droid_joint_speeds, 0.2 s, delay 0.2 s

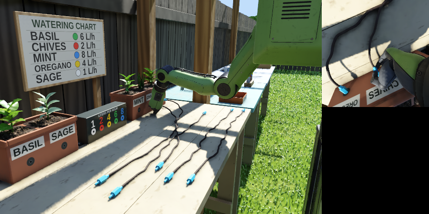R joints 27 14 73 -73 -121, 627 -364 36, 57 -69 -44, -2 52 -85, 2, tips 18 35 106, 18 59 107, 6 46 63, -10 43 55. Torso joints 778. Base. Camera 50 750 370, 42 -87 -26, -90 -44 0

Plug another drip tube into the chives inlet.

[0.04, -0.01, -0.08, 0.03, -0.01, 1.00, 0.001, 0.021, -0.010, 0.006, -0.026, -0.017, 0.000, 0.000, 0.000, 0.000, 0.000, 0.000, 0.000, 0.000, 0.000, 0.00]
